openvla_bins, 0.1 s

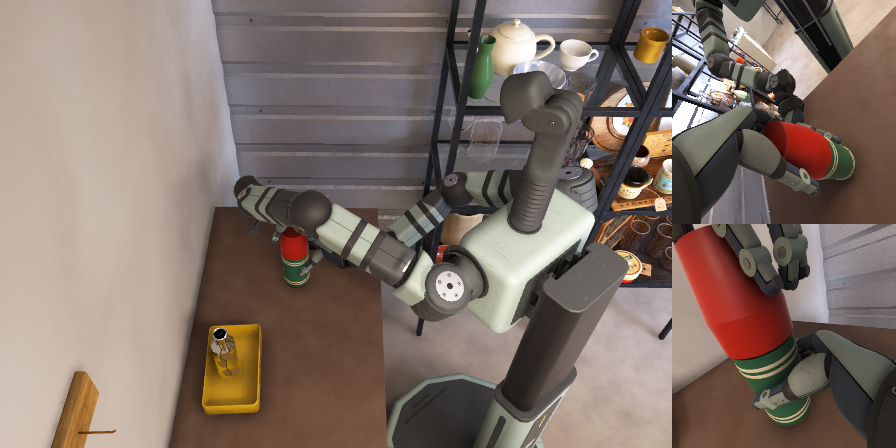R -107 101 1702, -86 50 10, -35 -71 61, 67, tips 13 -2 105, 18 80 107, 3 75 106, -10 75 103. L -108 38 1618, 0 65 76, -100 7 -6, 81, tips 13 11 103, 18 -89 104, 3 -89 105, -11 -91 102. Base. Camera 1425, 0 -66 -76

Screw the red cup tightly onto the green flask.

128 128 128 128 128 128 164 128 128 128 128 128 128 128 128 128 128 128 128 129 128 128 128 100 95 255 128 128 128 128 128 128 128 128 128 128 128 128 128 128 128
